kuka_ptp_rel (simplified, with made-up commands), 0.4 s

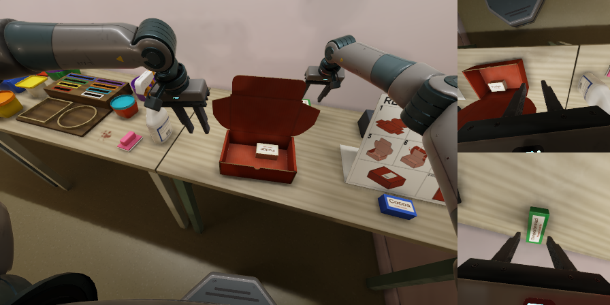R joints 88 23 -93 46 -99 66 -153, 901 -276 868, 37 -1 -93, 2 100 0, 71. L joints 103 44 -94 123 -90 78 -103, 548 148 962, 20 -15 -97, 8 99 -14, 41. Torso joints 629. Base. Camera 134 9 1351, 64 7 -76, 11 -99 0

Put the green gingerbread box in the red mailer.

R: PTP_REL {A1 -0.60, A2 -0.39, A3 0.01, A4 -0.81, A5 -0.05, A6 -0.70, A7 -0.28}
L: PTP_REL {A1 -0.02, A2 0.03, A3 0.00, A4 -0.03, A5 0.00, A6 -0.01, A7 -0.05}
